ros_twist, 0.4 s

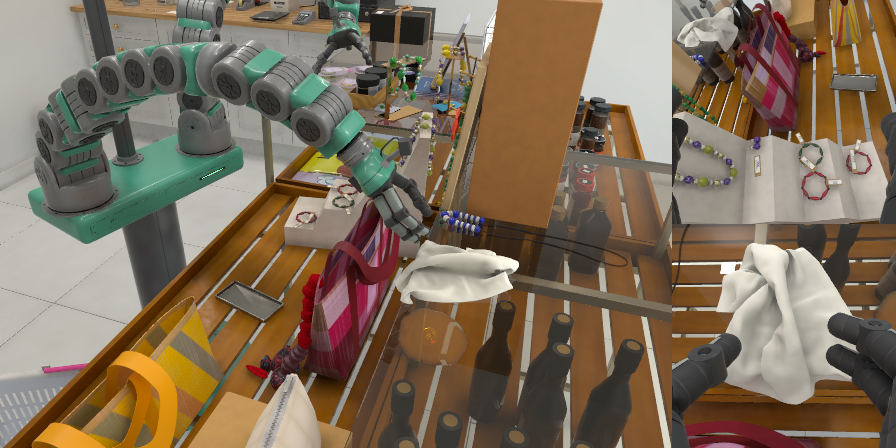R 967 -102 377, 68 24 -69, 33 -94 0, 57, tips 0 -38 145, 12 36 146, -12 36 146. L 499 312 467, 47 -76 -45, -88 -33 -35, 126, tips 0 75 145, 12 -74 147, -12 -74 147. Camera 1310 -811 850, -50 69 -53, 80 59 0

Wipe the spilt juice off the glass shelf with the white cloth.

right_twist: {linear: {x: 0.008, y: 0.003, z: -0.004}, angular: {x: 0.00, y: 0.00, z: 0.00}}
right_gripper: {position: 0.057}
right_thumb: {thumb_x: 0.000, thumb_y: 0.000, thumb_z: 0.000}
right_index: {index_x: 0.000, index_y: 0.000, index_z: 0.000}
right_middle: {middle_x: 0.000, middle_y: 0.000, middle_z: 0.000}
left_twist: {linear: {x: 0.000, y: 0.000, z: 0.000}, angular: {x: 0.00, y: 0.00, z: 0.00}}
left_gripper: {position: 0.126}
left_thumb: {thumb_x: 0.000, thumb_y: 0.000, thumb_z: 0.000}
left_index: {index_x: 0.000, index_y: 0.000, index_z: 0.000}
left_middle: {middle_x: 0.000, middle_y: 0.000, middle_z: 0.000}
